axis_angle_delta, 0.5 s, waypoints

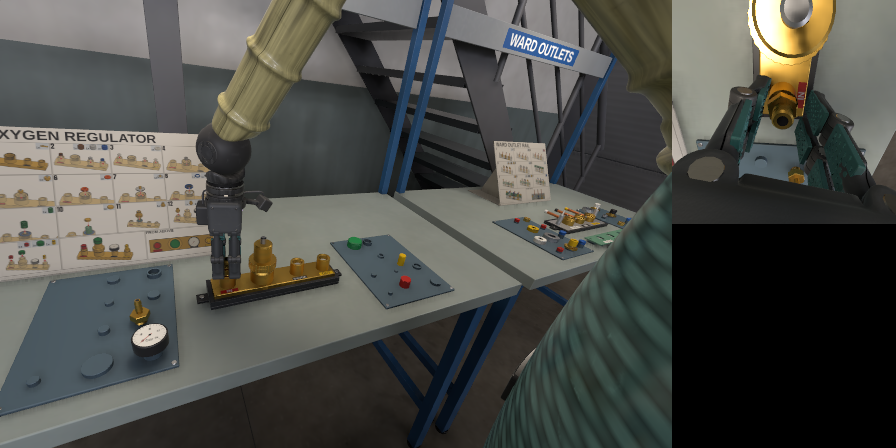R 684 72 962, 0 0 -100, -92 40 0, 38. Camera 181 255 1334, 66 -60 -45, -61 -78 14

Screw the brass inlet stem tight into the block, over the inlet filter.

position: 0.0 0.0 0.1; rotation: 0.01 0.00 1.00 58.2
